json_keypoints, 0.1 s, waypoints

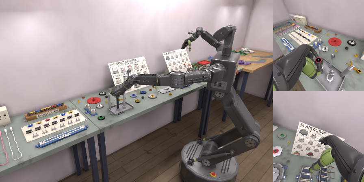R 457 -430 324, 9 15 -98, 86 -51 0, 96, tips 15 -12 123, 21 106 124, 4 106 125, -13 107 122, -28 104 102. L 657 509 135, 33 -37 -87, -76 -65 -1, 10, tips 17 -29 107, 18 -64 108, 6 -45 63, -10 -43 56, -22 -42 51. Base. Camera -142 1541 769, 47 -77 -42, -85 -52 -1
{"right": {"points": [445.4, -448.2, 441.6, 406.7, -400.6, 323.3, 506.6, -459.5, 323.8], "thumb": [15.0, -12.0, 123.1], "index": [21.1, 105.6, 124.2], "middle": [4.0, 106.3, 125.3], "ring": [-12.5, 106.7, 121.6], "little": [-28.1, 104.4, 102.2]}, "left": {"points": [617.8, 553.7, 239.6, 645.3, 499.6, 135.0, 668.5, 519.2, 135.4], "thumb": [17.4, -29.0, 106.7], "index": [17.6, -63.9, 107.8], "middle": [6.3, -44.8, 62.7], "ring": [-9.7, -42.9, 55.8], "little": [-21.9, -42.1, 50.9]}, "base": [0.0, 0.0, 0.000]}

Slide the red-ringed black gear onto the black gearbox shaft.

{"right": {"points": [446.2, -447.8, 441.5, 407.0, -400.8, 323.1, 507.5, -458.8, 323.7]}, "left": {"points": [618.5, 552.7, 231.7, 649.6, 502.7, 126.6, 664.8, 515.7, 126.9], "thumb": [17.8, -39.0, 102.6], "index": [19.6, -53.6, 102.4], "middle": [6.3, -44.6, 62.9], "ring": [-10.2, -42.5, 56.0], "little": [-21.3, -41.3, 51.6]}, "base": [-0.5, 0.1, 0.000]}
